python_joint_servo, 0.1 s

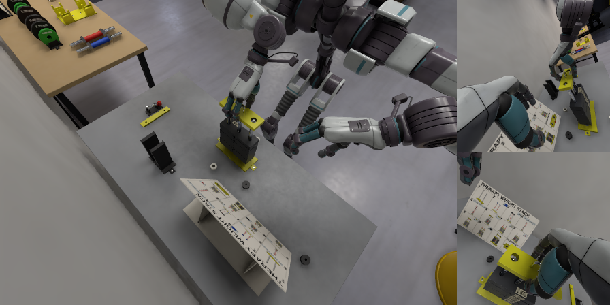R joints 147 34 -107 132 71 -79 100, 578 -3 311, 0 0 -100, 100 0 0, 49, tips 21 23 153, 30 93 155, 5 93 155. L joints 150 83 -108 124 114 -46 -15, 596 266 386, 18 -24 -95, -58 76 -30, 66, tips 22 -15 153, 30 -101 154, 5 -102 155. Torso joints 438. Base. Camera 983 300 881, -38 -33 -87, -70 72 3
right.servo_j([2.568, 0.602, -1.867, 2.303, 1.242, -1.376, 1.750])
right.gripper.move(0.049)
right.move_thumb(0.021, 0.023, 0.153)
right.move_index(0.030, 0.093, 0.155)
right.move_middle(0.005, 0.093, 0.155)
left.servo_j([2.610, 1.443, -1.878, 2.163, 1.992, -0.810, -0.260])
left.gripper.move(0.066)
left.move_thumb(0.022, -0.015, 0.153)
left.move_index(0.030, -0.101, 0.154)
left.move_middle(0.005, -0.102, 0.155)
torso.move(0.438)
base.move(0.000, 0.000, 0.000)

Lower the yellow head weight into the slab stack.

right.servo_j([2.523, 0.593, -1.902, 2.322, 1.167, -1.368, 1.795])
right.gripper.move(0.035)
right.move_thumb(0.024, 0.060, 0.143)
right.move_index(0.030, 0.068, 0.149)
right.move_middle(0.006, 0.079, 0.151)
left.servo_j([2.611, 1.446, -1.878, 2.166, 1.991, -0.810, -0.260])
left.move_thumb(0.022, -0.014, 0.154)
left.move_index(0.030, -0.101, 0.155)
left.move_middle(0.005, -0.101, 0.154)
